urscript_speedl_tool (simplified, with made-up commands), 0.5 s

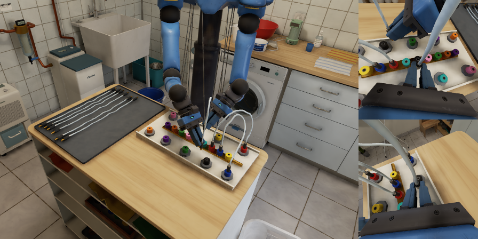R 121 717 811, 45 71 -55, -77 0 -63, 12. L 161 717 931, -61 70 -36, -51 0 86, 13. Base. Camera 820, 3 60 80, 100 -5 0

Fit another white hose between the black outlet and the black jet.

right: speedl(in_tool([0.024, 0.000, 0.083, 0.00, 0.02, 0.00]), a=5)
right: rq_move(254)
left: speedl(in_tool([0.025, 0.000, 0.083, 0.00, -0.02, 0.00]), a=5)
left: rq_move(254)
set_base([0.000, 0.000, 0.000])
